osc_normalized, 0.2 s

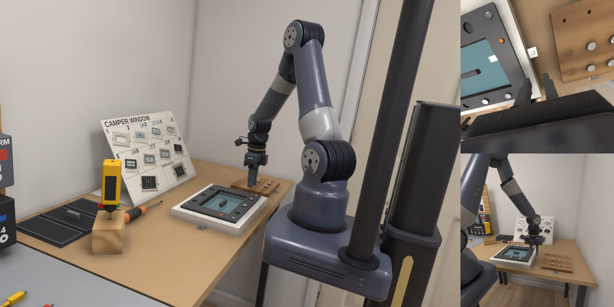R 338 -237 70, -1 0 -100, 2 -100 0, 26. Base. Camera -28 899 481, 37 -90 -25, -91 -40 11

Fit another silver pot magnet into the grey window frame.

[0.063, -0.292, -0.001, 0.003, 0.001, -0.001, 0.53, 0.000, 0.000, 0.000]
